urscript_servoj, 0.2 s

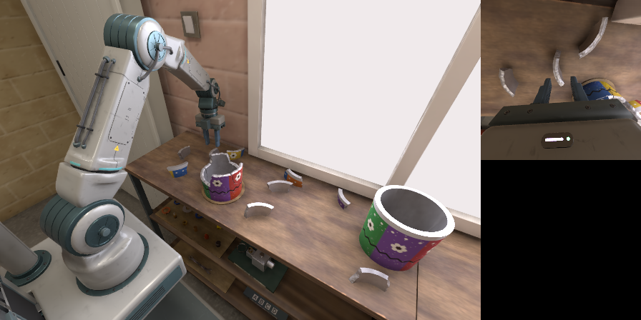R joints -9 35 10 94 -9 57 10, 568 134 98, -8 -7 -99, 22 -97 5, 38. Torso joints 462. Camera 35 -432 579, 63 50 -60, 60 -80 -2
servoj([-0.1576, 0.6176, 0.1658, 1.6396, -0.1622, 0.9901, 0.1706])
rq_move(167)
set_torso([0.462])

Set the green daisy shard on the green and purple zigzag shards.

servoj([-0.1803, 0.6600, 0.1631, 1.6173, -0.1646, 0.9710, 0.1962])
